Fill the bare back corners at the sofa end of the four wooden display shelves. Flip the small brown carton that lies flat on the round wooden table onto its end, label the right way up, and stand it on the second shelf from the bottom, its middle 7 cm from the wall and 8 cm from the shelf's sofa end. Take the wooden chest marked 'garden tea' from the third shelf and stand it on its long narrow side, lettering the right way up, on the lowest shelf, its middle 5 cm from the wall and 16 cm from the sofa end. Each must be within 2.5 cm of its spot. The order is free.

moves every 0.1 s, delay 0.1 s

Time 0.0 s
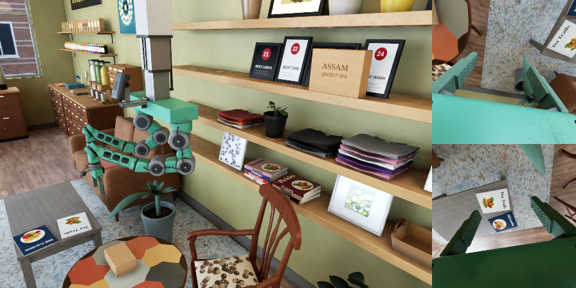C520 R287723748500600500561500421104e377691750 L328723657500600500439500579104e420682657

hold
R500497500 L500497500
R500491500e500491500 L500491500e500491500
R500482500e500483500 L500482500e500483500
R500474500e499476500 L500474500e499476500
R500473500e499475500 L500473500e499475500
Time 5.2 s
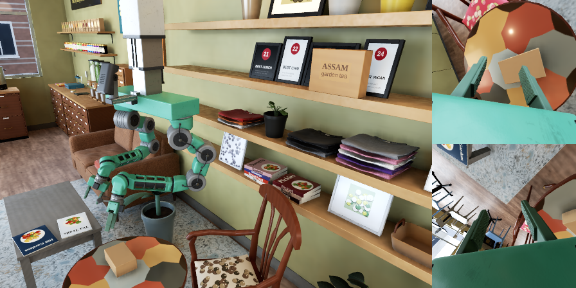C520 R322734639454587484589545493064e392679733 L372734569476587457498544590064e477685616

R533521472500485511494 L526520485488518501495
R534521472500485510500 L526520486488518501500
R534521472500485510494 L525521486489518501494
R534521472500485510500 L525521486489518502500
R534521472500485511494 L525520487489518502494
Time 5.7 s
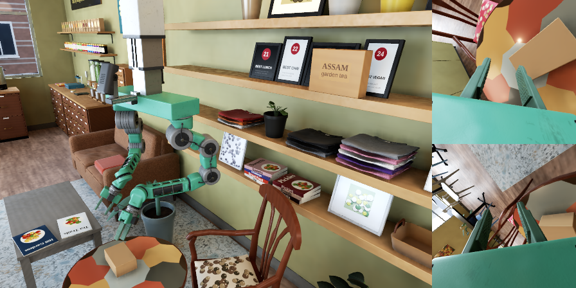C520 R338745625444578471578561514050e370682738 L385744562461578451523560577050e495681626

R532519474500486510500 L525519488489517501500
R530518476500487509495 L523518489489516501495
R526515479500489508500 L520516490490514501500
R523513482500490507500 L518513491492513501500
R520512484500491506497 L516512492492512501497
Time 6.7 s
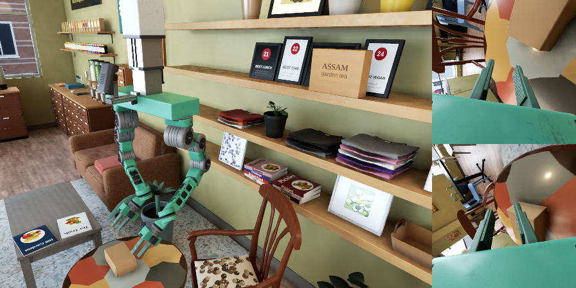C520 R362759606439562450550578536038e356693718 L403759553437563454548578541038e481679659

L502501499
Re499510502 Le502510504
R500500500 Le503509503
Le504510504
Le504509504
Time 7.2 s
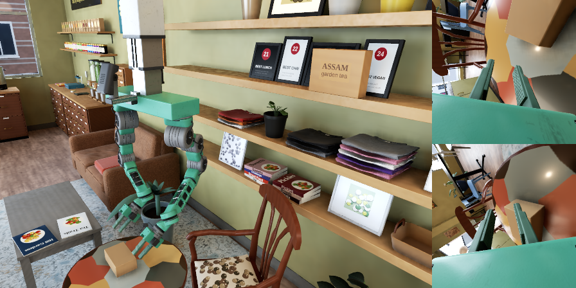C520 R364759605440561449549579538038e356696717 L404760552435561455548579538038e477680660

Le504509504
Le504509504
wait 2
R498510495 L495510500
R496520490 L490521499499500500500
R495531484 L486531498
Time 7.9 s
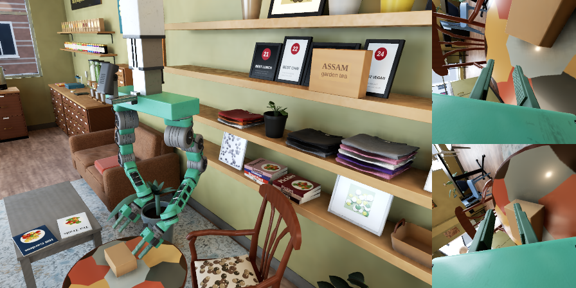C520 R364761605440561449549579538038e357697716 L404761553435561455548579538038e477681660

R495535481 L484535498
R495535483500499500500 L484534500500499499500
R497528485 L486527501
R501518487 L489517504
R505509488 L491510508
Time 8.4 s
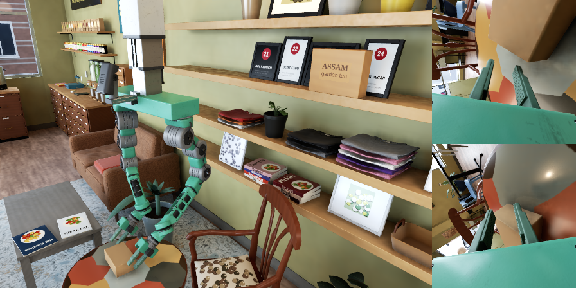C520 R361776597440561449548579538038e363700708 L396776552436561454549579538038e482688648

R507503488 L491504510
R508501490 L492501511
R505500493 L494500507
hold
R504499495500499499497 L497500503500501501497
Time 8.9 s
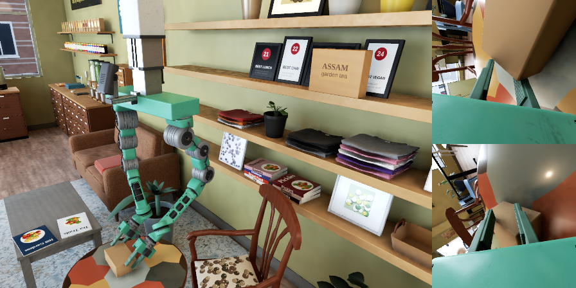C520 R363779592439561449548579538038e365702703 L393779555437562453549579538038e486687643

R504499495500499499496
R504499495500498499508
L498500503501501500496
L498500503501501500508
hold
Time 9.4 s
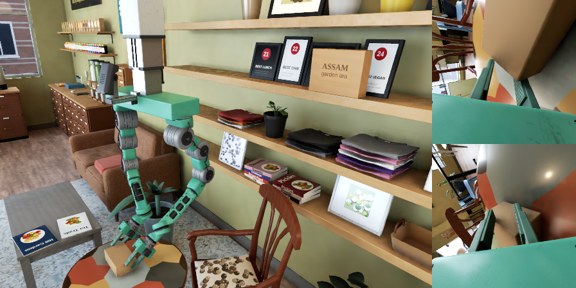C520 R363779592439561450548579538037e365702703 L393779555436561453548579537036e486688643

hold
hold
hold
hold
hold
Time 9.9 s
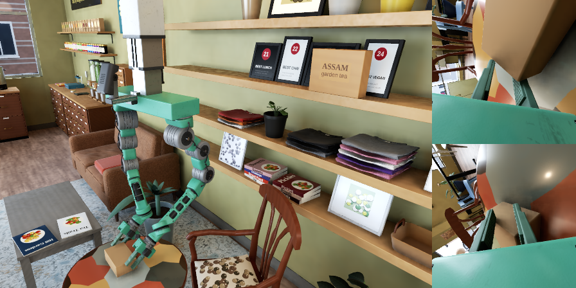C520 R363779593439562450548579538035e365702703 L393779555437562453548579538035e486688643

R503493494501499497500 L496495504502501498500e504500499
R503489494504499494500 L496490503505501495500e505499498
R503485493506499491500 L496488502507501492500
R504484491507499488500 L497488501509500490500
R503484491508499486500 L497488501511500487500
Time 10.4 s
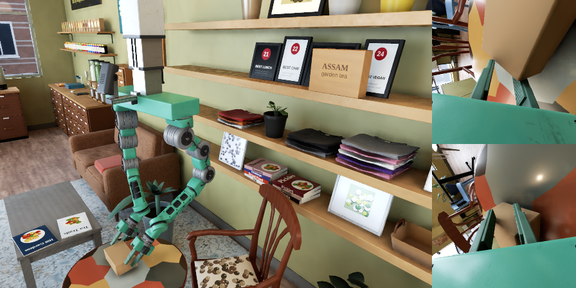C520 R363777593445570455555571544036e366701704 L392776556442569457555572543036e487687643

R503484491509499485500 L497488501512500486500
R503485491510499484500 L497489501513500485500
R503487492510500483500 L497491501513500485500
R503488492510500483500 L497492501513501485500
R502488492510500484500 L496492501514501486500
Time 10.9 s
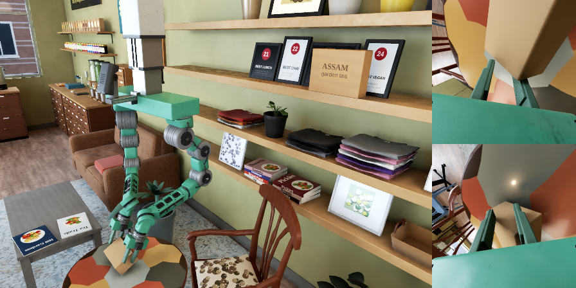C520 R363773593466589471570545555036e368700704 L393772556463589473570546555036e483689636

R502489492511500484500 L497493502514500485500
R502489492511500483500 L497493502513500485500
R503491492511500483500 L497494502513500485500
R502493493510500483500 L496495502514500485500
R502493493511501484500 L496496502514500485500
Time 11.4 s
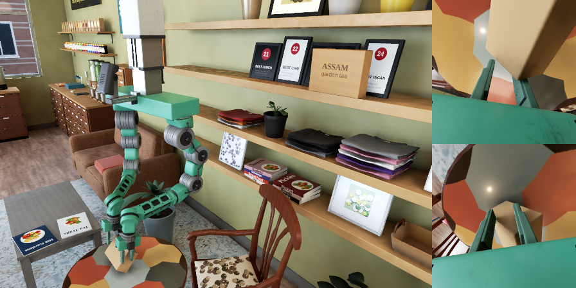C520 R363771593492599491577512562036e371701694 L393771555489599493578513562036e470692624

R502493493511501484500 L496496502514500486500
R503494492511501484500 L496497502514500486500
R503496494511501483500 L497498502514500485500
R502496494511501483500 L496499503514500485500
R502497494512501483500 L495499502514499485500
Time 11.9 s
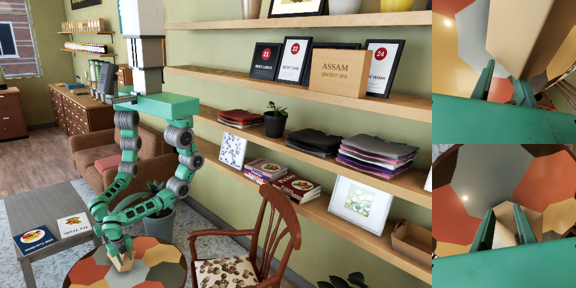C520 R363771592518598512576478561036e369699679 L393771556516598515577478560036e454693609

R503498494512501483500 L496500502514499485500
R503499494512502484500 L496501502513499485500
R503499494511502485500 L496502502512499487500
R503500494509502486500 L495502502511498488500
R503499494508501488500 L496502503510498490500
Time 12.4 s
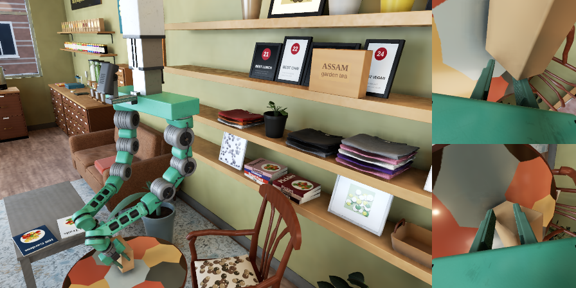C520 R363773592542585531567448553035e362695662 L393772555540585533567448553036e437688594

R502499494506501491500 L496502503508499493500
R503501495504501494500 L496504503505499496500
R503503497 L497506502
R497501504 L502504495
R492498512499502501507 L507499489501498501513
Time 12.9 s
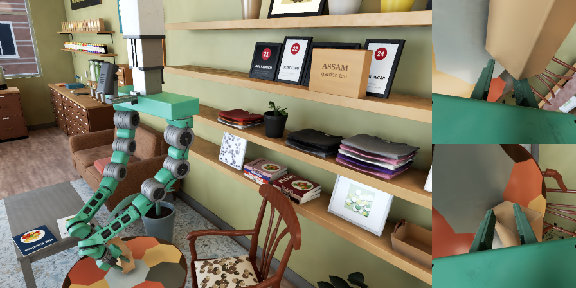C520 R364775592551577537560437549036e358690652 L393775555548578540561437548036e427684585

R494495518497501505500 L508487487498499504500
R501492519493501510517 L506477489494500507530
R510488518490500513500 L503468494491500511500
R512486519489500515526 L499465500490500513540
R512484517489500516500 L492468508489500514500
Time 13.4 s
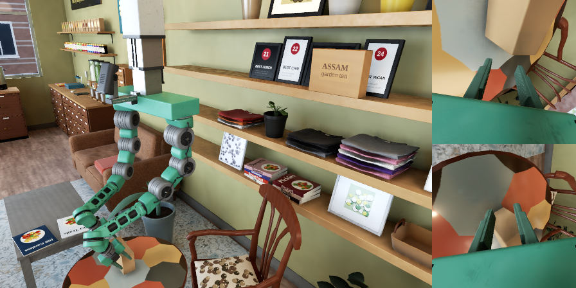C520 R363771600540587528569451554041e363697669 L395765550538586534567449553051e435685590

R512484517489500517525 L486476517488500514533
R512484517488500517500 L481486529488500514500
R512483518488499516517 L478493538488501514523
R512483517488499516500 L477496540489501513500
R511483516489500516514 L478497537490501512510
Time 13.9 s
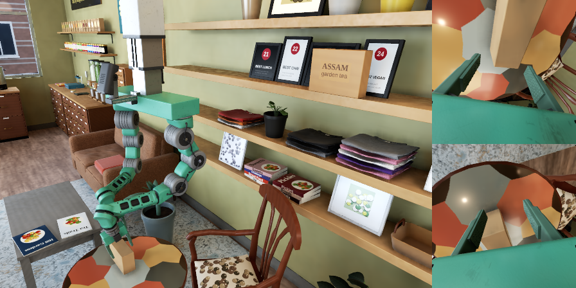C520 R369763609513599508578484561078e371699695 L387756563516598514577478561096e451687607

R511482516488500517500 L480497530491500510500
R511481516488500516512 L485498526492500508503
R511482517488500516500 L488498520494500507500
R510482515489500515509 L492499514496500505500
R509484512491500513500 L496500506
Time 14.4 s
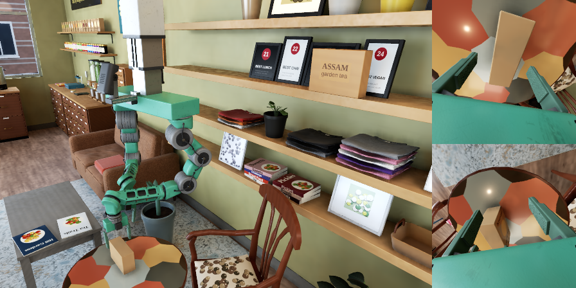C520 R375754617485598488577519560097e367695716 L379755576501600500578499562104e463688615

R507487509492500510504 L498500502
R506491507494500508500
R504494506496500505500
R502496503498500503500
hold
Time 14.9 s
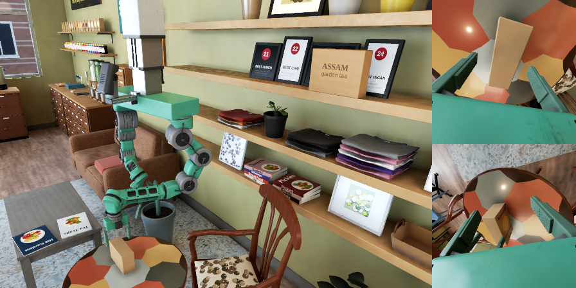C520 R378748621471593477573537557104e357692722 L378755577500600499578500562104e464688615

hold
hold
L500510501500500500496
L500522502500499500490
L501534503500498500500
